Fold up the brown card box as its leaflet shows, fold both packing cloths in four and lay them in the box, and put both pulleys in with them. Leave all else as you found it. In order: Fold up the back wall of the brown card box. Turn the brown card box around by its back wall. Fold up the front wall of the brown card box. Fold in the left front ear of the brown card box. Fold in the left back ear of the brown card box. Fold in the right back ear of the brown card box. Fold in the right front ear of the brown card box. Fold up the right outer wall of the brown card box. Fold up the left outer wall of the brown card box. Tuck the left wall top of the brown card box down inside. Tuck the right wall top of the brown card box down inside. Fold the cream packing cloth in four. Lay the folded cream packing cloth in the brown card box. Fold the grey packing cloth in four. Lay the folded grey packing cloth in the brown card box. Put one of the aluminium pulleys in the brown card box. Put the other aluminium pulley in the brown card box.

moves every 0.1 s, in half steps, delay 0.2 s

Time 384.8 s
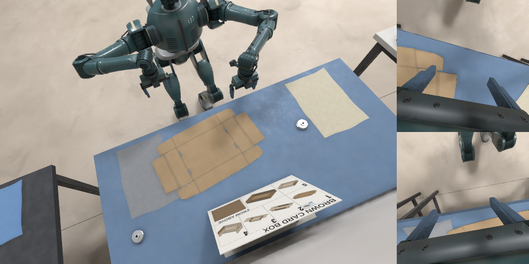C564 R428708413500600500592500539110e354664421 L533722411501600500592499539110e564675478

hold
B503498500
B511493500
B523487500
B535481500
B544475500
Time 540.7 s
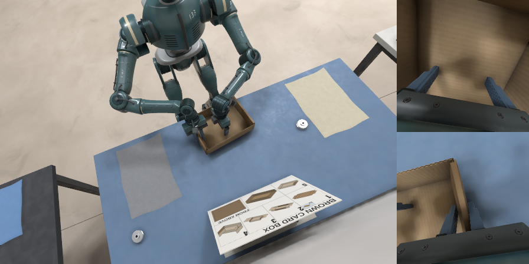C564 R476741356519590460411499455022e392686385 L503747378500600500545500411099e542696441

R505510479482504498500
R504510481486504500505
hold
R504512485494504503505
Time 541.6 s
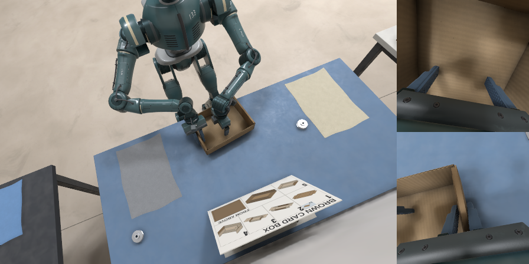C564 R477740354523585452411498455019e390688386 L503747377500600500545500411099e542696441

R498504498497498505504
hold
R500504498497502506504
hold
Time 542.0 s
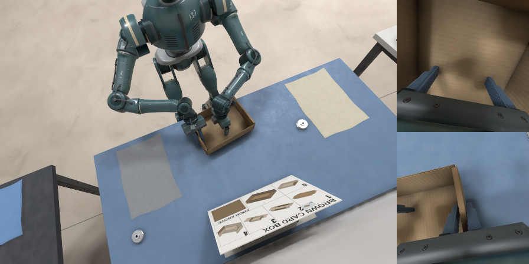C564 R477740354525584452412499453015e389687386 L503747377500600500545500411099e542696441

R500504498497502505504
hold
R500504500497502506504
hold
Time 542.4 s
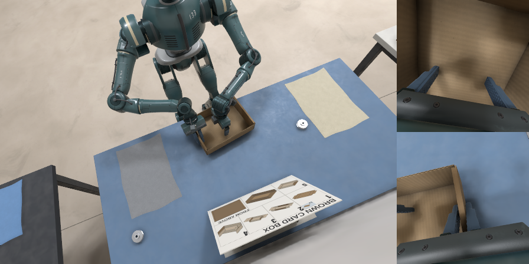C564 R477740354525584452412499452013e388687386 L503747377500600500545500411099e542696441

hold
R502504500
hold
R502504500499502504492
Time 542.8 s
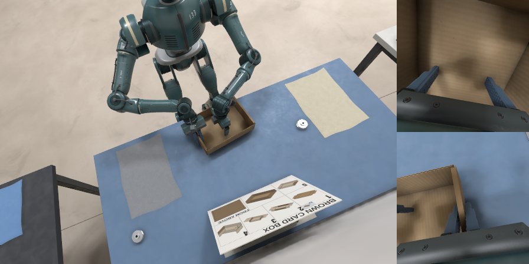C564 R476740354524584451412498453011e388687386 L503747378501600500545500411099e542696441

hold
R502504500497502506497
hold
R502504500497502506497
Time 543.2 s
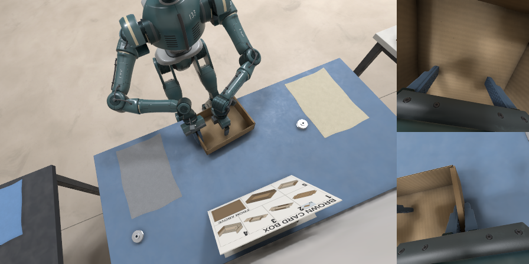C564 R476740354525584451412498452009e388687386 L503747378501600500545500411099e542696441

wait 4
R502508500495502505508
R502510500492502503500
R502512500492502501500
R502514500492502499500
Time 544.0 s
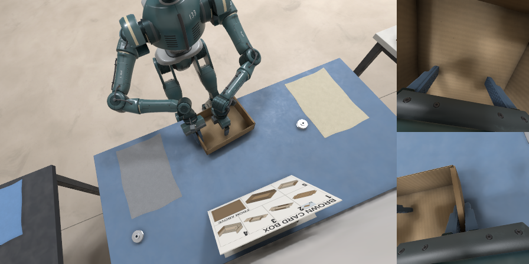C564 R476740354524583450412497453010e388687386 L503747378500600500545500411099e542696441

R502516500492502501500
R502518500492502501500
R502520502492500499500
R502522502490500499500
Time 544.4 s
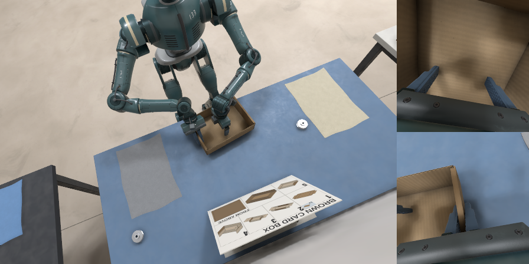C564 R476741354525581447412497453010e388688386 L503747378500600500545500411099e542696441

R500526502490500499500
R500528502488500498500
R500532502488500498500
R500534502486500498500
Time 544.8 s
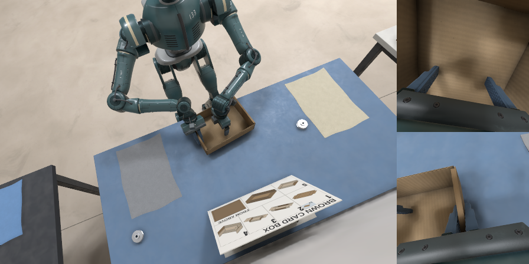C564 R476741353526580446412497453010e387689386 L503747378500600500545500411099e542696441

R500538502485500496500
R501540504483500496500
hold
hold
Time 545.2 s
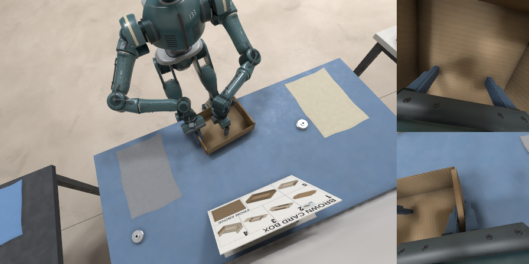C564 R476740353527579445412497453010e387689387 L503747378500600500545500411099e542696441

hold
hold
R501532504491502495535
R502522502495502497500
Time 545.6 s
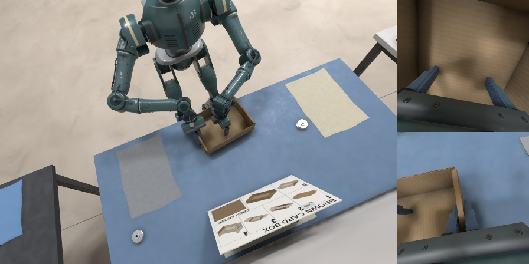C564 R476740353527579444412496452010e387689387 L503747378500600500545500411099e542696441

R502512500498502498500
R504500499498502498500e502496498
R504490499498502498500
R502484502500502498500
